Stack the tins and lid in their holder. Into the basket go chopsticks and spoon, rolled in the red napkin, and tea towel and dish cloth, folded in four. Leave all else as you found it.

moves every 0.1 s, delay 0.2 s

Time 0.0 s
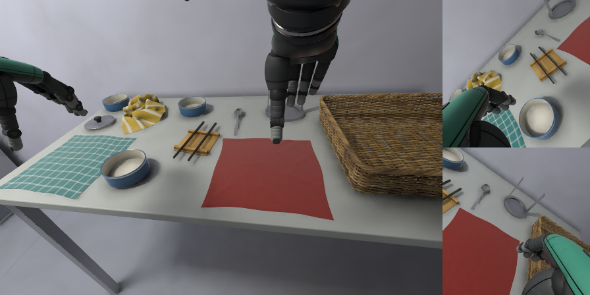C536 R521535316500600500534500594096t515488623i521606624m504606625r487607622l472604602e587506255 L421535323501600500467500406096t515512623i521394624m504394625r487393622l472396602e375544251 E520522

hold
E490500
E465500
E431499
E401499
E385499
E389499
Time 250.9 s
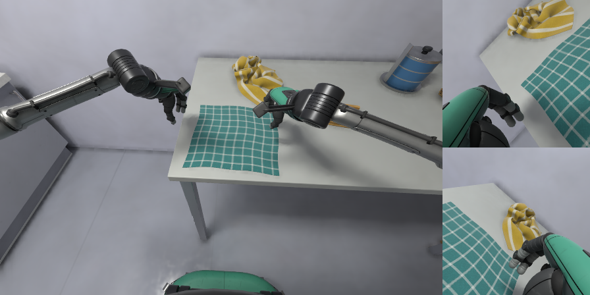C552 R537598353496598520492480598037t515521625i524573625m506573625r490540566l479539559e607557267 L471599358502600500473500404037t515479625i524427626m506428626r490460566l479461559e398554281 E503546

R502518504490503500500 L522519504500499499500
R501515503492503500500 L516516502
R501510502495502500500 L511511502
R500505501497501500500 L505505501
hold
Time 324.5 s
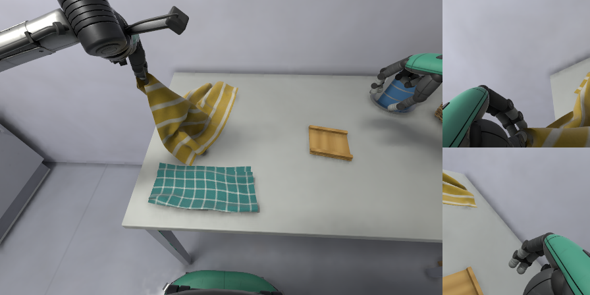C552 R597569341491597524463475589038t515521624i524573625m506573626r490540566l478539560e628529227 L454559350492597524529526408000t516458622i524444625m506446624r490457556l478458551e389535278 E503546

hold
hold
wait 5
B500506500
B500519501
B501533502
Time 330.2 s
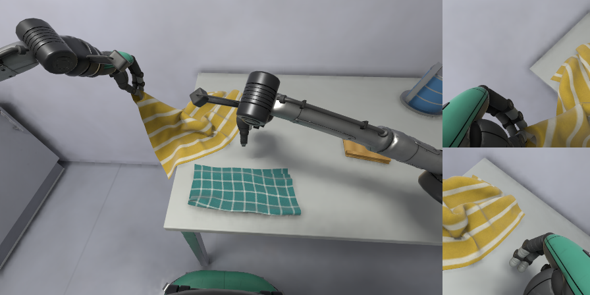C552 R513595336501600500520500598043t515518624i524575625m506576626r490540566l478539560e585560283 L443577359504598517478518404000t517458622i524444625m506446624r490457556l478458551e380537263 E503546

R467510506501498500500
R467511506501498500500
R467512506500498500500
R468513506500498500500
R470517507
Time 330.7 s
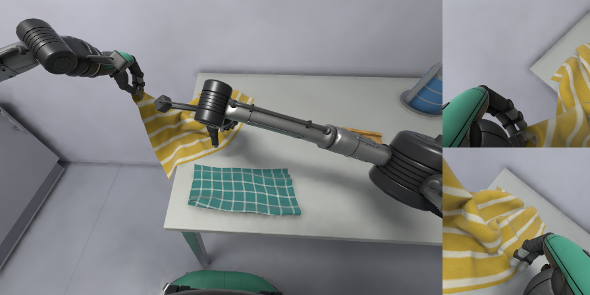C552 R494601340500600500516500599043t515518624i524575625m506576626r490540566l478539560e569562288 L443577359504598517478518404000t517458622i524444625m506446624r490457556l478458551e380537263 E503546

R473521508501499501500
R483522505e484504499
R493522502e493504498
R499519501
R500515499
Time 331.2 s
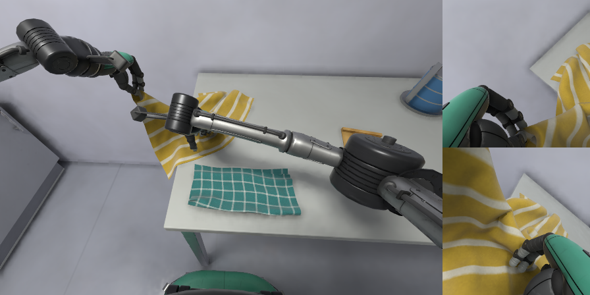C552 R482611343501600500514500599043t515518624i524575625m506576626r490540566l478539560e558565288 L443577359504598517478518404000t517458622i524444625m506446624r490457556l478458551e380537263 E503546

R500508499
hold
hold
R506500500500499500500 L501502500499500500500
R512500500500498500500 L503503500
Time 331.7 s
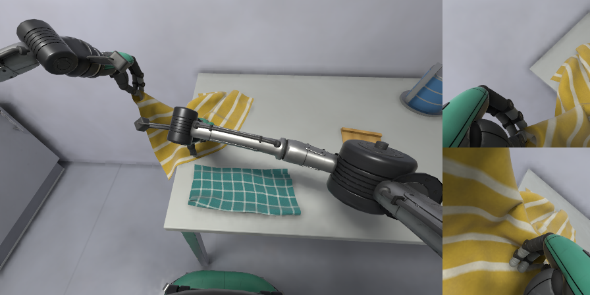C552 R481617343500600500514500599043t515518624i524575625m506576625r490540566l478539560e558566287 L443577359504598517478518404000t517458622i524444625m506446624r490457556l478458551e380537263 E503546

R519500501500497500500 L504505501
R523500501500496500500 L506506501499500500500
R525501502500495500500 L507507501
R526501502499494500500 L507507501499500501500
R527501502499494500500e529495496 L507507501
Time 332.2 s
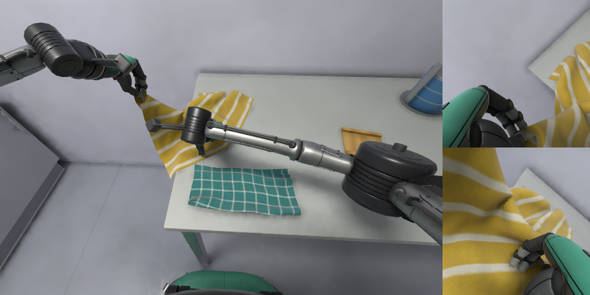C552 R489617343500600501509499600043t515518624i524575625m506576626r490540566l478539560e568567286 L445580360504599516478516404000t517458622i524444625m506446624r490457556l478458551e381538265 E503546

R527501502500495500500t500500501m500500499 L507508501499500500500
R527501502500495500500 L507508501499500500500
R527501503499494500500 L508508501
R527501504500493500500m500500501 L511509501499500501500
R527501505500492500500t499500500 L512509501498500501500
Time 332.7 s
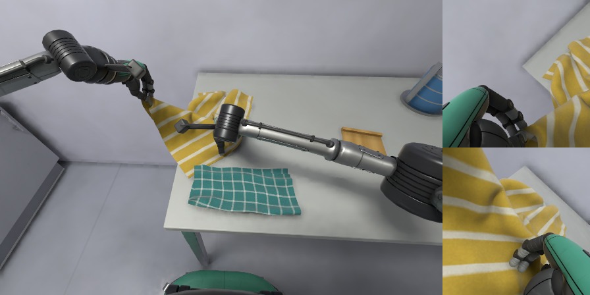C552 R503616344500600500498500600043t516518625i524575625m506576625r490540566l478539560e583564282 L448584360503599514478514404000t517458622i524444625m506446624r490457556l478458551e383540268 E503546

R527501505500492500500 L513509501498500500500
R527501506500492500500 L514510501498500500500e507502509
R526502506500491500500t499500499 L515510501e508501510
R526502506500491500500 L514508501499500501500
R524501506500493500500t498500499 L514508500
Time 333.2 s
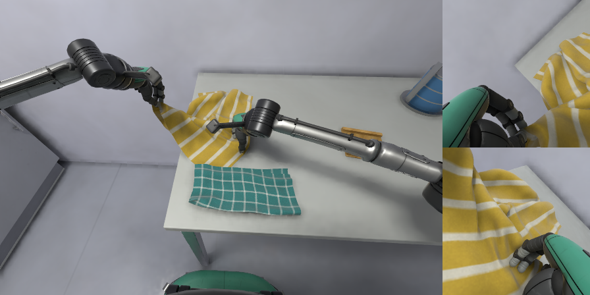C552 R518616347500600500484500599043t516518625i524575625m506576626r490540566l478539560e595561277 L455589361503599511478511403000t517458622i524444625m506446624r490457556l478458551e387542273 E503546

R520501505500494500500m500501500 L512508501499500500500
R515501504500495500500 L509506501499500500500
R511501503500497500500 L506504500499500500500
R506501502 L503502500
Rt500499501
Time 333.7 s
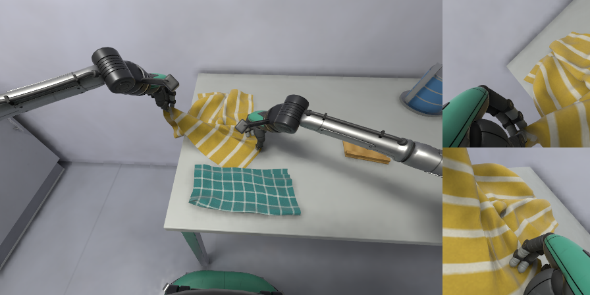C552 R528617349500600500472500596043t514518624i524575625m507576625r490540566l478539560e601558273 L461593361502600509477509403000t517458622i524444625m506446624r490457556l478458551e390544277 E503546

hold
hold
Rt500499500
hold
R501501501500499500500t500499500
R503501505500497500500e501496502 L501500500
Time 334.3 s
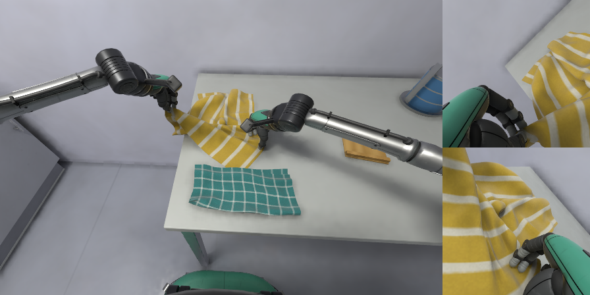C552 R529616350500600500471500596043t515518624i524575625m507576625r490540566l478539560e602558273 L462594361502600509477509403000t517458622i524444625m506446624r490457556l478458551e390545277 E503546

R505501510500496500500e500494504 L502500501
R507501515500494500500 L503501502499500500500
R508501518500492500500 L503502503
R509502521500491500500 L503502502
R508501522500491500500 L503502502499500501500
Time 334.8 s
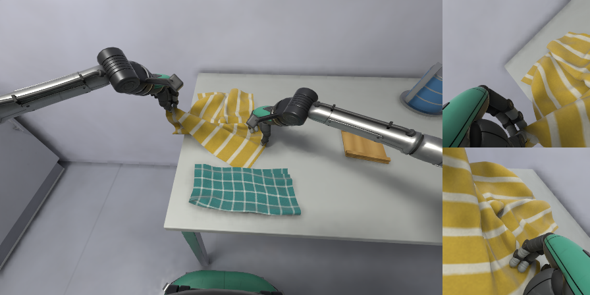C552 R531616355500600500462500593044t515517625i524575625m507576625r490540566l478539560e601555275 L463594362502600508477508403000t517458622i524444625m506446624r490457556l478458551e391545278 E503546

R507501523500490500500t500501500m499500500 L503502502
R505501524501490501500 L504502503499500500500
R502501525501491500500i500501500 L504502503499500500500
R500501525500491500500 L503502502
R498501523500492500500 L502502502
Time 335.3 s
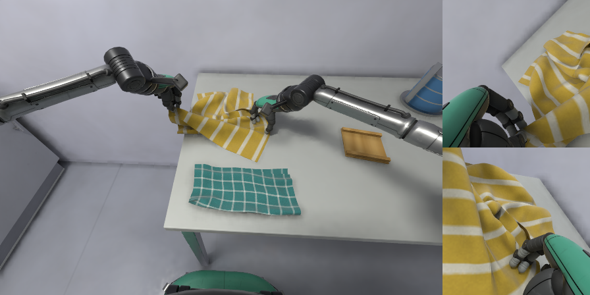C552 R535616368500600500447500585044t515517625i524575625m506576625r490540566l478539560e596554280 L465595363501600506477506403000t517458622i524444625m506446624r490457556l478458551e393545280 E503546

R498501519501493500500t499502500m501501501 L502502501499500500500
R498501514501495500500 L502501501
R499501510500497500500 L502500501
hold
R499502501
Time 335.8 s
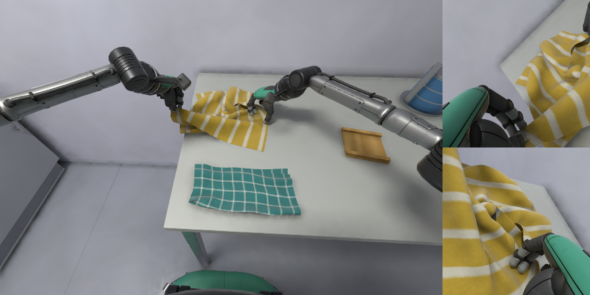C552 R534616377500600500438500578042t515518625i524576625m507575625r490540566l478539560e587555285 L466596363501600505477505403000t517458622i524444625m506446624r490457556l478458551e395546281 E503546

hold
hold
R501490499500503500500
R501479498500507500500m500502500
R500477495500511500500t500499500e514487497
R500484490500514500500m500500499e515488495
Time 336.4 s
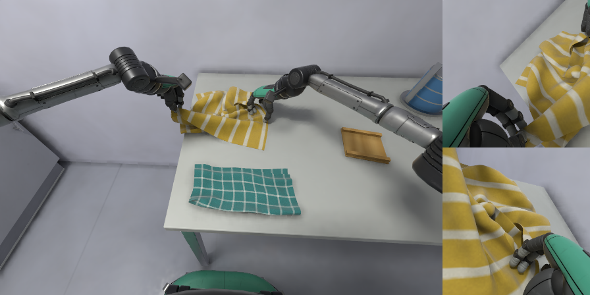C552 R534614377500600500440500580042t514519625i524576625m507576626r490540566l478539560e589553285 L466596363501600505477505403000t517458622i524444625m506446624r490457556l478458551e395546281 E503546

R499489486500517500500m500499500
R498492483500518500500
R498493482499518500500
R498494481499518500500
R497494479500519500500
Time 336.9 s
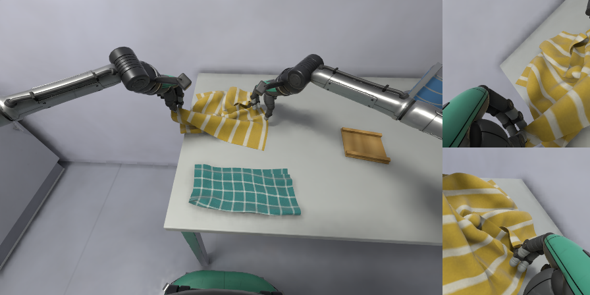C552 R534606370500600500465500594043t514518625i524576625m507576625r490540566l478539560e596549282 L466596363501600505477505403000t517458622i524444625m506446624r490457556l478458551e395546281 E503546

R496495478500519500500
R496496479500516500500
R497497482499513500500
R498498486499510500500
R498498490499508500500e500498501
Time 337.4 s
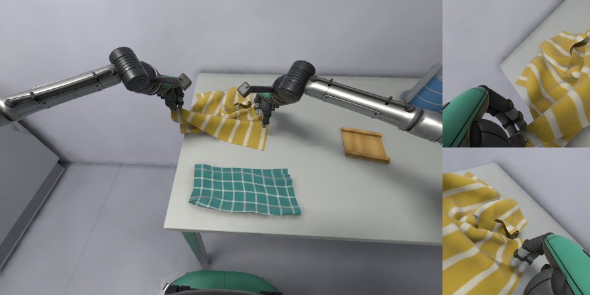C552 R532604360500600501496499600043t514518625i524576625m507576625r490540566l478539560e598550279 L466596363501600505477505403000t517458622i524444625m506446624r490457556l478458551e395546281 E503546

R498499494
hold
hold
hold
R500501497500502500500
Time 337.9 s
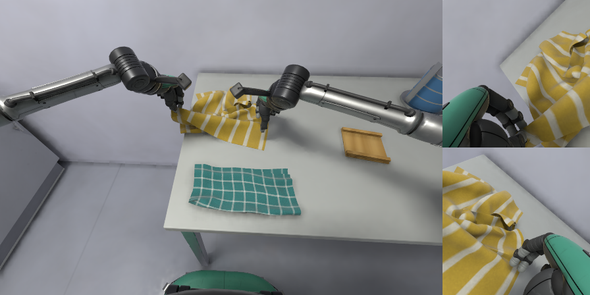C552 R531603356500600500505500600043t514518625i524576625m507576625r490540566l478539560e598550279 L466596363501600505477505403000t517458622i524444625m506446624r490457556l478458551e395546281 E503546

R499504495501505500500
R498508492501508499500
R498510491501510499500
R498512491501512500500
R498515492500512500500
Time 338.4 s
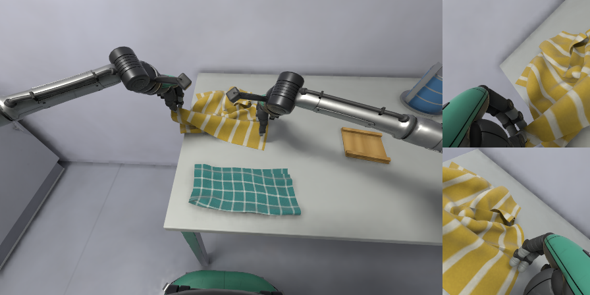C552 R531606353500600501516499599043t514518625i524576625m507576625r490540566l478539560e597552279 L466596363501600505477505403000t517458622i524444625m506446624r490457556l478458551e394546281 E503546

R498517494500508500500
R500518497500505500500
R500517499
R500513500
R500507500
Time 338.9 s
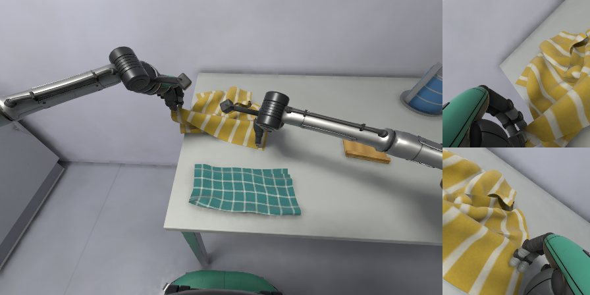C552 R530615351500600501529499596043t514518625i524576625m507576625r490540566l478539560e594557279 L466596363501600505477505403000t517458622i524444625m506446624r490457556l478458551e394546281 E503546

R500503499t501500500
Re500498501
hold
R501503500
Rt502503500i500497500m500497500
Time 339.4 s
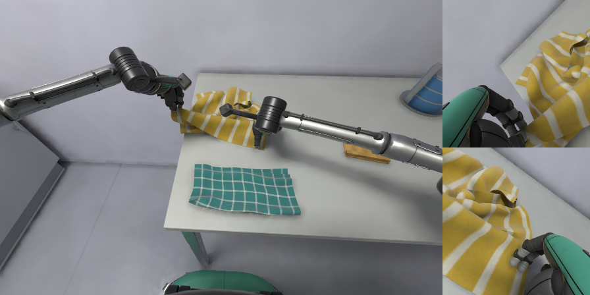C552 R530616351500600501529499596043t514518624i524576625m507576625r490540566l478539560e594557280 L466596363501600505477505403000t517458622i524444625m506446624r490457556l478458551e394546281 E503546

Rt501508500i500492500m500495500
Rt501510500m500495500
Rt501504500m500495500
Rt501504500i500496500m500495500
Rt501501500i500499500m500499500
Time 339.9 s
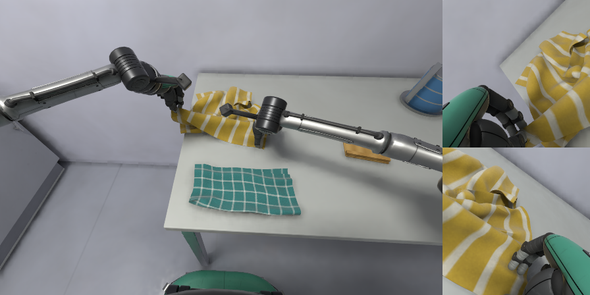C552 R530616351500600501529499596030t515525624i524568625m507570625r490540566l478539560e594557280 L466596363501600505477505403000t517458622i524444625m506446624r490457556l478458551e395546281 E503546

Rt501506499i499497499m500498499r500500499l501500499
Rt501511498i499495499m500496499r500500497l501500497
hold
Rr500500497l501500497
Rt500505499i500497500m500497500r500500497l501500498
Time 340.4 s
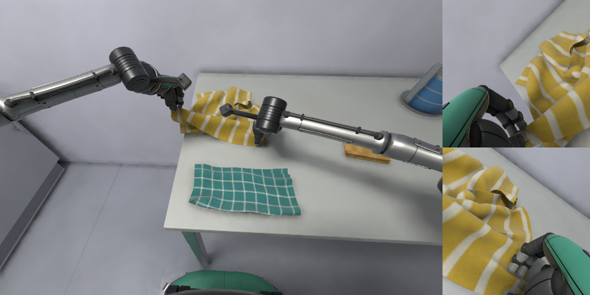C552 R530616351500600501529499596016t515533623i523563624m507564624r490540563l479539557e594557280 L466596363501600505477505403000t517458622i524444625m506446624r490457556l478458551e395546281 E503546

Rt500502500m500498500l500500498
Rt500500501i500499500m500499500r500500497l500500498
Rt500498501r500501498l500500498
Rt500497501l500501499
Rm500500501r499502501l500501500
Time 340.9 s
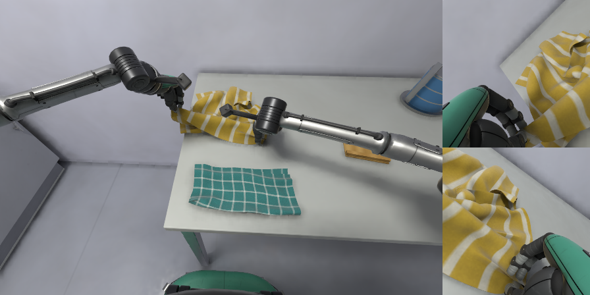C552 R530617351500600502529498596010t516536623i523560624m507562624r491540559l479540554e594557280 L466596363501600505477505403000t517458622i524444625m506446624r490457556l478458551e395546281 E503546

Rt500496501i501500501m500501501r499501502l500500502
Rr500500503
Rl500499502
Rr500500502l500500502
Rr500500502
Rt500499501m500499500l501500502
Rt500505499i499497499m500497499l501500500
Rt501511497i499494498m499494498r500500498l500500498
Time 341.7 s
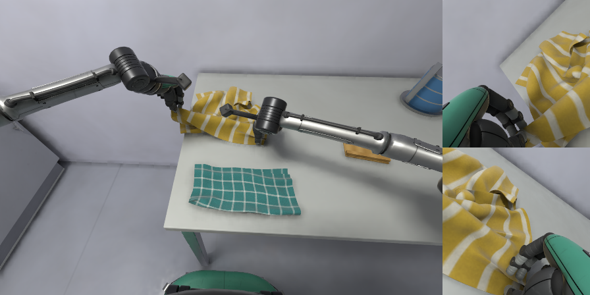C552 R530616351500600502529498596012t516534623i524560625m507562625r490541563l479540557e594557280 L466596363501600505477505403000t517458622i524444625m506446624r490457556l478458551e395546281 E503546

Rt501515495i499492497m499492497r500500497l500500498
Ri499493498l501500498
Rt501512496r500500497l501501498
Rl501501498
Ri499493498m500494498r500500497l500500498
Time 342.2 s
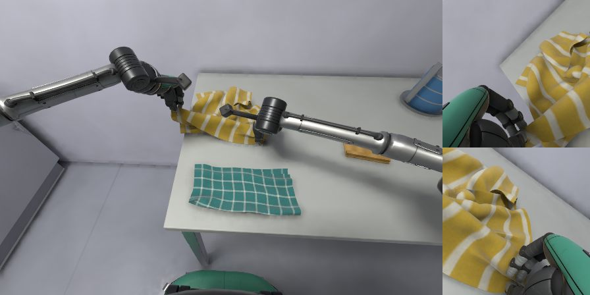C552 R530617351500600502529498596004t516539623i523557624m506558624r490541561l479540555e594557280 L466596363501600505477505403000t517458622i524444625m506446624r490457556l478458551e395546281 E503546

Rt501513496l500500498
Rt501513495r499501498l500500498
Ri499492497m500493497l500501498
Rt500513495
Rr500501499l500501499
